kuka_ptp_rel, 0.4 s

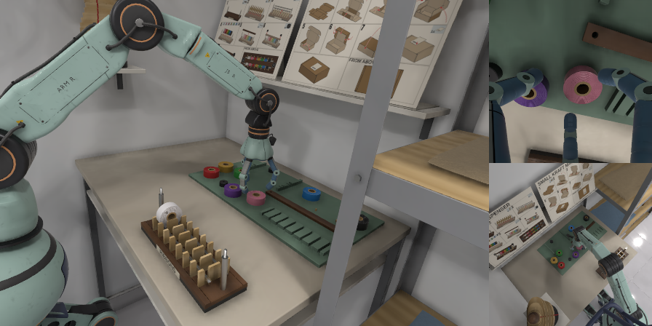R joints 13 30 82 3 57 87, 535 -130 59, 0 0 -100, -20 -98 0, 73, tips 0 -45 146, 38 22 146, -39 22 146. Torso joints 163. Base. Camera -11 -727 450, 60 71 -37, 78 -62 8

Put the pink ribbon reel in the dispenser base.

PTP_REL {A1 -0.08, A2 1.81, A3 0.83, A4 0.07, A5 -2.66, A6 -0.07}
GRIP(63.7)
SET_thumb({thumb_x 0.0, thumb_y 4.6, thumb_z -0.2})
SET_index({index_x -4.2, index_y -3.2, index_z 0.0})
SET_middle({middle_x 4.2, middle_y -1.9, middle_z -0.3})
